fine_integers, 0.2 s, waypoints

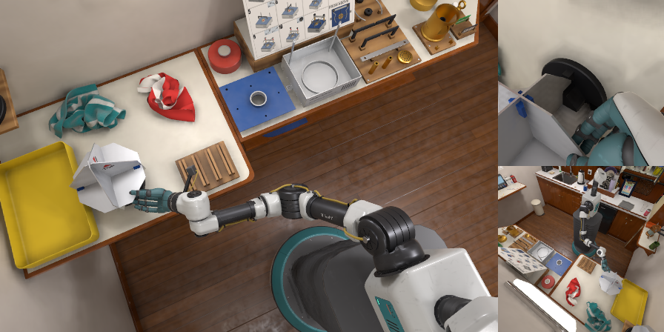R 605 -555 119, 89 -42 18, 9 -22 -97, 7, tips 15 35 125, 20 58 126, 4 56 124, -13 55 122, -28 55 109. Base. Camera 342 -236 1133, -10 -26 -96, -94 35 0
60481,-55490,11900,-10006,13204,-17538,665,1471,3526,12461,1987,5818,12619,432,5564,12426,-1321,5527,12176,-2818,5512,10923,0,0,0

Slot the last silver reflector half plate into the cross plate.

58686,-54632,11905,-9924,13336,-17663,4109,1470,1583,12461,2036,7654,12616,432,7362,12517,-1276,7570,12185,-2861,7595,10975,1,1,-2
